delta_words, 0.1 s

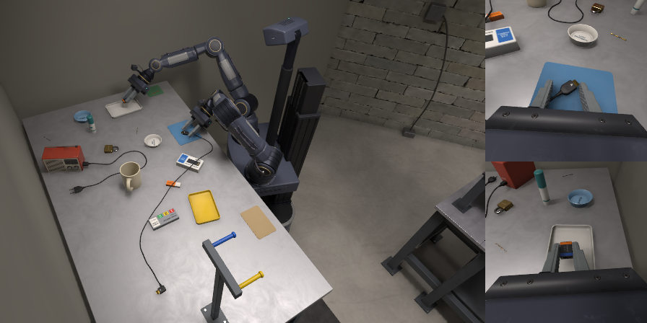R -462 1149 1401, -61 56 -56, -68 0 73, 21. L -141 1192 1245, -64 56 -53, -63 1 77, 46. Base. Camera 1211, 8 74 67, 99 -11 0

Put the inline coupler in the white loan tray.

R left 1 up 1 close 21 L down 1 near 1 B500500500
